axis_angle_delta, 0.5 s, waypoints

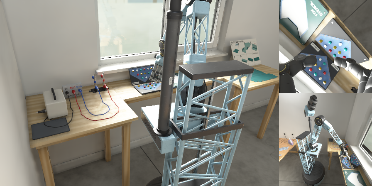R 666 -91 163, 43 -7 -90, -69 63 -37, 40, tips 0 -33 158, 30 124 157, 0 31 160, -30 125 157. Base. Camera -785 579 773, 84 -29 -46, -31 -95 3

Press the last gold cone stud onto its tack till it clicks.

position: -1.0 0.0 -0.1; rotation: 0.14 -0.98 -0.12 0.7; gripper: 4.0; thumb: 0.0 0.0 0.0; index: 0.0 0.0 0.0; middle: 0.0 0.0 0.0; ring: 0.0 -0.1 0.0
base: 0.0 0.0 0.0
